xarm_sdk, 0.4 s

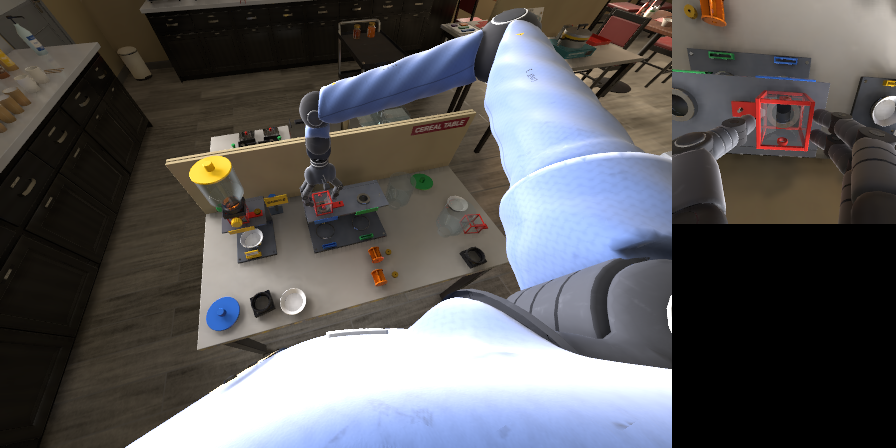R 707 -119 243, 0 1 -100, -1 100 1, 73, tips 0 -49 176, 15 47 178, -15 47 178. Base. Head -15 56. Camera 128 -24 933, 54 -14 -83, -26 -97 0
arm.set_servo_cartesian([707.0, -119.4, 243.0, 179.5, 0.2, -179.4])
arm.set_gripper_position(409)
arm.move_thumb(0.0, -48.8, 176.2)
arm.move_index(15.2, 47.0, 177.9)
arm.move_middle(-15.2, 46.9, 178.0)
base.move(0.0, 0.0, 0.0)
head.move(-14.9, 56.0)

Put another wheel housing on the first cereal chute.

arm.set_servo_cartesian([697.2, -161.5, 284.9, 179.4, -0.1, -177.2])
arm.set_gripper_position(557)
arm.move_thumb(0.0, -62.3, 176.3)
arm.move_index(15.2, 60.1, 177.9)
arm.move_middle(-15.2, 60.9, 178.0)
